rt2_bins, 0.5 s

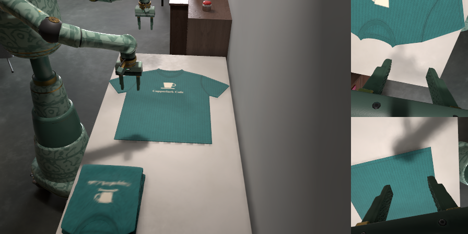R 533 -314 320, 0 -1 -100, -100 1 0, 60. L 537 305 323, 0 0 -100, -100 0 0, 60. Base. Camera 757 -1540 1168, -1 77 -64, 100 3 2

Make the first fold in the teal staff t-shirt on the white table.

0 128 128 88 128 128 128 116 127 128 89 128 128 128 117 128 128 128
